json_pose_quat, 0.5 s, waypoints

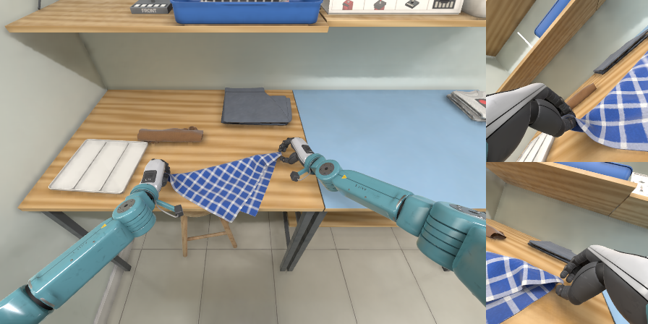R 677 -141 808, 43 43 -79, 88 0 48, 15, tips 15 33 123, 21 62 125, 4 65 125. L 567 244 831, 56 6 -82, -82 -8 -57, 0, tips 15 -43 123, 21 -54 125, 4 -53 124. Base. Head 0 49. Camera 142 0 1373, 66 0 -75, 0 -100 0
{"right": {"position": [0.677, -0.141, 0.808], "rotation": [0.018, 0.629, 0.707, 0.323], "gripper": 0.015, "thumb": [0.015, 0.033, 0.123], "index": [0.021, 0.062, 0.125], "middle": [0.004, 0.065, 0.125]}, "left": {"position": [0.567, 0.244, 0.831], "rotation": [0.221, -0.709, 0.639, -0.199], "gripper": 0.000, "thumb": [0.015, -0.043, 0.123], "index": [0.021, -0.054, 0.125], "middle": [0.004, -0.053, 0.124]}, "base": [0.000, 0.000, 0.000], "head": [0.001, 0.849]}

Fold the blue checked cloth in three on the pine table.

{"right": {"position": [0.677, -0.141, 0.807], "gripper": 0.037, "thumb": [0.015, 0.021, 0.124], "index": [0.021, 0.073, 0.125], "middle": [0.004, 0.073, 0.125]}, "left": {"thumb": [0.017, -0.052, 0.119], "index": [0.021, -0.046, 0.122], "middle": [0.004, -0.052, 0.123]}, "head": [0.001, 0.847]}
